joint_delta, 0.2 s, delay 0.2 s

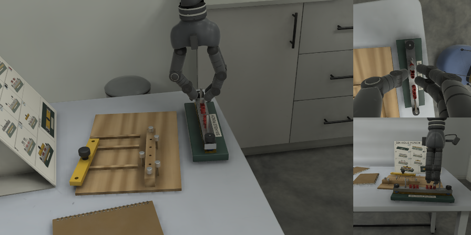R joints 117 19 -122 105 -63 24 -17, 719 -38 91, -8 -2 -100, -98 -18 9, 14, tips 0 -19 177, 15 18 179, -15 17 178. Torso joints 451. Camera 504 907 553, 25 -84 -48, -96 -26 -3

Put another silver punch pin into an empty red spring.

R508454529456487538569501t500500500i500500500m500500500 T501
